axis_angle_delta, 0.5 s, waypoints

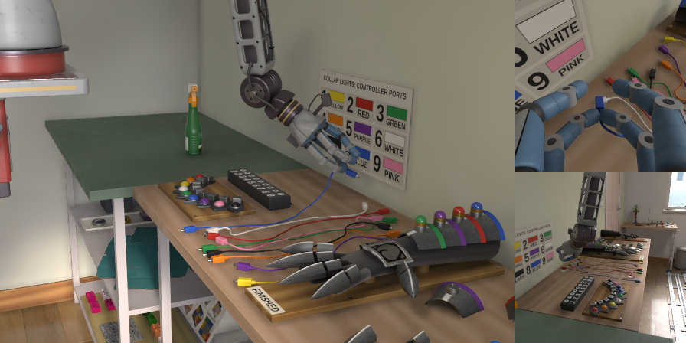R 812 11 106, 62 -50 -61, -67 -73 -8, 26, tips 18 -21 147, 18 21 147, -18 6 144, -18 -8 144. Base. Camera 81 -1144 451, 39 88 -26, 92 -40 1

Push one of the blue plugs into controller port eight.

position: -0.2 0.3 7.4; rotation: 0.89 0.40 0.23 22.0; gripper: 2.6; thumb: 0.0 0.0 0.0; index: 0.0 0.0 0.0; middle: 0.0 -1.2 -0.6; ring: 0.0 1.0 -0.5
base: 0.0 0.0 0.0
